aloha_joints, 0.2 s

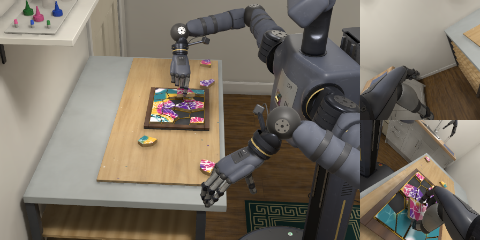R joints 101 100 -108 108 122 -75 -81, 356 -425 904, 1 -1 -100, 14 99 -1, 31, tips 15 15 124, 15 76 125, 6 45 63, -10 42 56, -22 42 51. L joints 107 94 -79 128 85 -82 34, 421 384 1079, 0 0 -100, -100 0 0, 96, tips 15 12 123, 21 -106 124, 4 -106 125, -13 -107 122, -28 -104 102. Torso joints 647. Base. Camera 726 1244 1867, -17 -82 -54, -98 20 1
[1.872, 1.641, -1.377, 2.231, 1.491, -1.430, 0.598, 1.00, 0.015, 0.012, 0.123, 0.021, -0.106, 0.124, 0.004, -0.106, 0.125, -0.013, -0.107, 0.122, -0.028, -0.104, 0.102, 1.763, 1.740, -1.878, 1.878, 2.134, -1.303, -1.409, 0.32, 0.015, 0.015, 0.124, 0.015, 0.076, 0.125, 0.006, 0.045, 0.063, -0.010, 0.042, 0.056, -0.022, 0.042, 0.051, 0.647, 0.000, 0.000, 0.000]

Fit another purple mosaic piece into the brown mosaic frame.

[1.872, 1.641, -1.377, 2.230, 1.491, -1.429, 0.597, 1.00, 0.015, 0.012, 0.123, 0.021, -0.106, 0.124, 0.004, -0.106, 0.125, -0.013, -0.107, 0.122, -0.028, -0.104, 0.102, 1.731, 1.600, -1.873, 1.896, 2.166, -1.444, -1.637, 0.16, 0.015, 0.027, 0.123, 0.016, 0.064, 0.123, 0.006, 0.045, 0.063, -0.011, 0.042, 0.057, -0.021, 0.041, 0.051, 0.647, 0.000, 0.000, 0.000]
